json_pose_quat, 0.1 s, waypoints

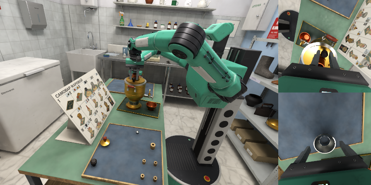R 563 -237 89, 0 0 -100, -98 21 0, 102. L 571 49 248, 0 0 -100, 100 7 0, 31. Base. Camera 557 852 541, -3 -90 -44, -100 0 8
{"right": {"position": [0.563, -0.237, 0.089], "rotation": [0.000, -0.628, 0.778, 0.002], "gripper": 0.102}, "left": {"position": [0.571, 0.049, 0.248], "rotation": [0.000, -0.681, -0.732, 0.001], "gripper": 0.031}, "base": [0.000, 0.000, 0.000]}

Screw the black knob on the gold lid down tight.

{"right": {"rotation": [-0.003, -0.625, 0.781, 0.005]}, "left": {"rotation": [0.001, -0.658, -0.753, 0.001]}, "base": [0.000, -0.001, 0.000]}
